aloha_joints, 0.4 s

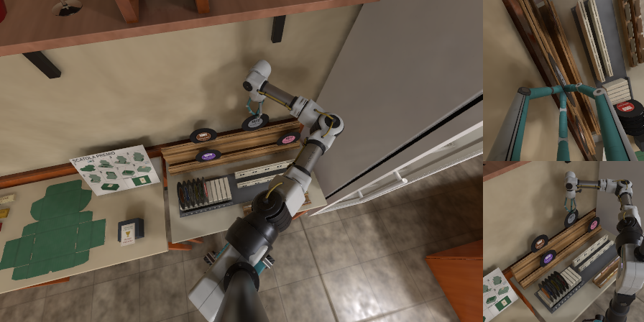R joints 58 90 -53 98 90 -95 -83, 420 -643 392, 0 -1 -100, -3 100 -1, 0, tips 0 -5 198, 5 4 200, -4 2 199. Torso joints 530. Base. Head -49 64. Camera 14 -61 1269, 29 -32 -90, -75 -66 0
[1.015, 1.567, -0.933, 1.717, 1.565, -1.652, -1.453, 0.00, 0.000, -0.005, 0.198, 0.005, 0.004, 0.200, -0.004, 0.002, 0.199, 0.530, 0.000, 0.000, 0.000, -0.850, 1.121]

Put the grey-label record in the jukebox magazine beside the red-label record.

[0.984, 1.570, -0.929, 2.011, 1.581, -1.631, -1.510, 0.13, 0.000, 0.011, 0.191, -0.019, -0.011, 0.187, 0.018, -0.010, 0.187, 0.530, 0.000, 0.000, 0.000, -0.848, 1.121]
